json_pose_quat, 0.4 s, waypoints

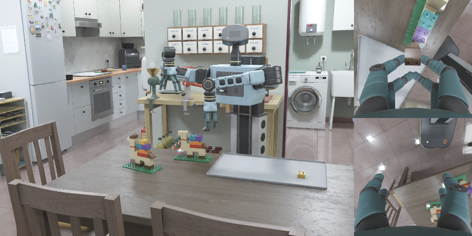R 292 -319 334, 0 0 -100, 0 100 0, 112, tips 19 -66 131, 19 66 131, -19 66 131, -19 -66 131. L 447 106 181, 0 1 -100, -71 -70 -1, 24, tips 19 20 130, 19 -21 132, -19 -5 126, -19 5 126. Camera 1879 1183 609, -72 -66 -21, -67 74 -2
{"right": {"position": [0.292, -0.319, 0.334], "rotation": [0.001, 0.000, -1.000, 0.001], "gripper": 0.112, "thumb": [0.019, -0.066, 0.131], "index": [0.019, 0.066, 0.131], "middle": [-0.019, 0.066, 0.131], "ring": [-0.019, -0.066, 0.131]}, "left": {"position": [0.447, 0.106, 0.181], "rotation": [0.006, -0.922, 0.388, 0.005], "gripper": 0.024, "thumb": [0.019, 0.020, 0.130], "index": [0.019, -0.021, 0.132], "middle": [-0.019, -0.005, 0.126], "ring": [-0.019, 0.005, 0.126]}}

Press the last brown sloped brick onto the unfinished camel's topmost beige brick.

{"right": {"position": [0.292, -0.320, 0.333]}, "left": {"position": [0.492, 0.005, 0.194], "rotation": [0.000, -0.845, 0.535, -0.001], "gripper": 0.010, "thumb": [0.019, -0.011, 0.114], "index": [0.019, 0.025, 0.101], "middle": [-0.019, 0.023, 0.106], "ring": [-0.019, -0.021, 0.106]}}
